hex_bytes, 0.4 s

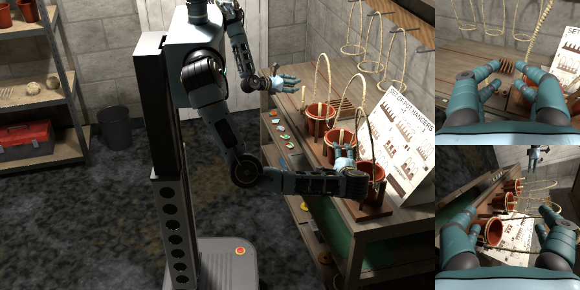R 325 919 1131, 0 38 92, 19 -91 38, 100, tips 19 -58 131, 19 58 131, -19 58 131, -19 -58 131. L 274 953 1737, 89 25 39, 42 -8 -91, 22, tips 18 19 131, 19 -19 131, -19 -19 131, -19 20 131. Base. Camera 1931, -4 59 81, 100 7 0

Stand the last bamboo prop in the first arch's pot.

8018028038008008001AC80080080080080080080080080080080080079C601A8C907801857CF2800800800800800800800800800800800800800800800
